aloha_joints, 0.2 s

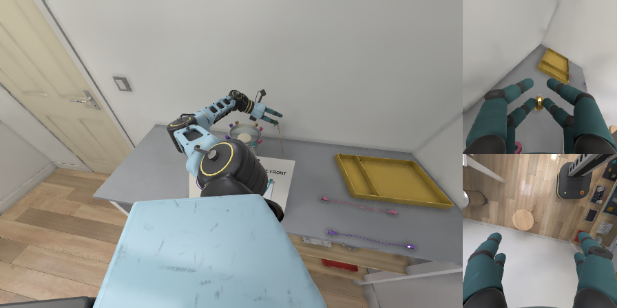R joints 17 134 -7 89 133 -103 -96, 328 -486 514, 0 0 -100, 0 100 0, 112, tips 19 -66 131, 19 66 131, -19 66 131, -19 -66 131. L joints 121 130 -112 74 -45 58 -144, 315 697 256, 91 -9 -39, 7 -92 38, 19, tips 19 18 131, 19 -17 131, -19 -13 132, -19 12 133. Torso joints 829. Base. Head 86 46. Camera 56 81 670, 5 69 -72, 100 -7 0
[2.116, 2.264, -1.963, 1.295, -0.784, 1.021, -2.515, 0.17, 0.019, 0.018, 0.131, 0.019, -0.017, 0.131, -0.019, -0.013, 0.132, -0.019, 0.012, 0.133, 0.303, 2.347, -0.129, 1.545, 2.321, -1.800, -1.682, 1.00, 0.019, -0.066, 0.131, 0.019, 0.066, 0.131, -0.019, 0.066, 0.131, -0.019, -0.066, 0.131, 0.829, 0.000, 0.000, 0.000, 1.500, 0.806]

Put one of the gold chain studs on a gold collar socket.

[2.129, 2.235, -1.921, 1.098, -0.743, 1.173, -2.596, 0.17, 0.019, 0.017, 0.131, 0.019, -0.017, 0.131, -0.019, 0.004, 0.126, -0.019, -0.005, 0.126, 0.303, 2.348, -0.129, 1.545, 2.321, -1.800, -1.682, 1.00, 0.019, -0.066, 0.131, 0.019, 0.066, 0.131, -0.019, 0.066, 0.131, -0.019, -0.066, 0.131, 0.829, 0.000, 0.000, 0.000, 1.497, 0.806]
